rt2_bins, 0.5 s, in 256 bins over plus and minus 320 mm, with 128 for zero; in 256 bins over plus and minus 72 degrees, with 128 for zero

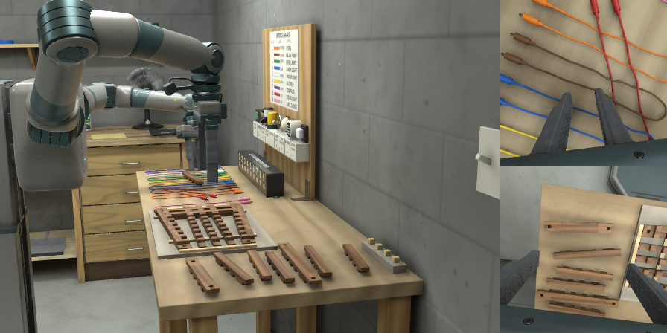R 428 -422 264, 0 0 -100, 0 100 0, 128. L 512 545 82, 2 -31 -95, -85 -51 15, 34. Base. Camera 237 -1828 550, 20 96 -19, 98 -21 -1

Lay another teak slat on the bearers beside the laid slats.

0 128 128 128 128 128 128 0 129 161 120 116 108 104 188 128 128 128
